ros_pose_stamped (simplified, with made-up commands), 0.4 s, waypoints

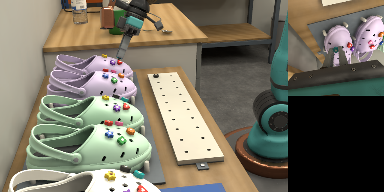R 587 151 83, 31 41 -86, -42 87 26, 15. Camera 264 1239 446, 20 -89 -41, -98 -21 -3
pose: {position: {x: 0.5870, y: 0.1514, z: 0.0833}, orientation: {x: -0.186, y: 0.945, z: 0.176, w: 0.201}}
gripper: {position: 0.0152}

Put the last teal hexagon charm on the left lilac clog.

pose: {position: {x: 0.5886, y: 0.1537, z: 0.0795}, orientation: {x: -0.186, y: 0.945, z: 0.176, w: 0.201}}
gripper: {position: 0.0302}
